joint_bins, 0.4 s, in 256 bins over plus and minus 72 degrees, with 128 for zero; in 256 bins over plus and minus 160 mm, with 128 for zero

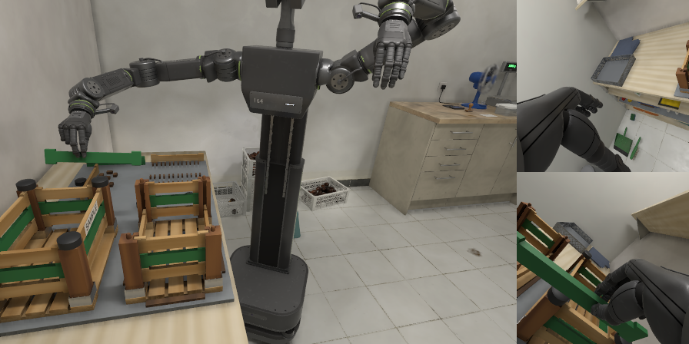R joints 57 74 -62 82 116 -33 -41, 595 -415 252, 33 16 -93, 83 43 37, 4, tips 12 30 104, 20 47 106, 5 47 105, -8 35 48, -18 35 44. L joints -12 128 33 108 108 -62 39, 491 287 499, 0 0 -100, -100 0 0, 81, tips 13 10 103, 18 -89 104, 3 -90 105, -11 -90 102, -24 -88 86. Torso joints 836. Base. Camera 1182 215 570, -88 -22 -42, -27 96 7

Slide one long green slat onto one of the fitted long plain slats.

142 128 115 161 39 119 238 0 128 128 128 128 128 128 128 128 128 128 128 128 128 128 128 128 128 128 128 128 128 128 255 128 128 128 128 128 128 128 128 128 128 128 128 128 128 128 128 128 128 128
